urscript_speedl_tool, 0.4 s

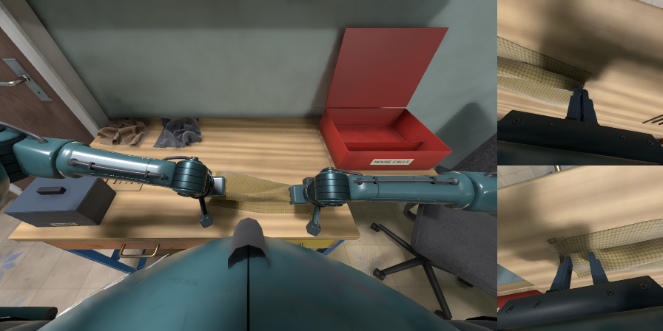R 166 487 288, -1 91 42, -100 0 -2, 30. L -116 465 298, 0 90 43, -100 0 -1, 2. Base. Head 0 49. Camera 1288, 0 75 66, 100 0 0

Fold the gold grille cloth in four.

speedl(in_tool([0.002, 0.000, 0.008, 0.01, 0.00, 0.02]), a=5) # right
rq_move(201) # right
speedl(in_tool([0.000, 0.000, 0.000, 0.00, 0.00, 0.00]), a=5) # left
rq_move(255) # left
set_base([0.000, 0.000, 0.000])
set_head([0.00, 0.00])
